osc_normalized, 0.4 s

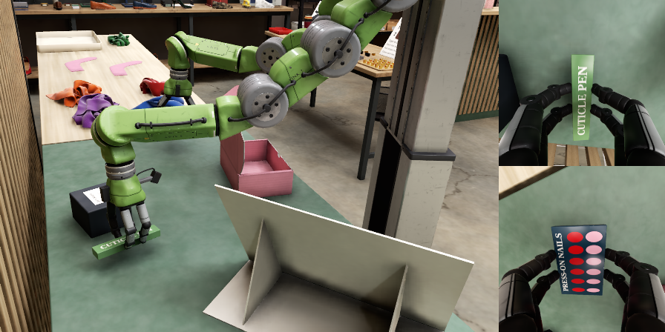R 578 -326 104, 7 1 -100, -99 -10 -7, 68, tips 18 -45 147, 18 39 146, -18 40 146, -18 -44 147. L 598 301 54, -8 9 -99, -63 76 12, 24, tips 18 19 146, 18 -20 146, -18 -20 146, -18 20 146. Base. Camera 365 1128 637, -3 -90 -43, -100 1 4

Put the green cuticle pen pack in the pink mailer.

[0.000, 0.000, 0.000, 0.000, 0.000, 0.000, 0.15, 0.000, 0.000, 0.000, 0.000, 0.000, 0.000, 0.000, 0.000, 0.000, 0.000, 0.000, 0.000, 0.001, 0.001, 0.267, 0.000, 0.000, 0.000, 0.86, 0.000, 0.000, 0.000, 0.000, 0.000, 0.000, 0.000, 0.000, 0.000, 0.000, 0.000, 0.000, 0.000, 0.000, 0.000]
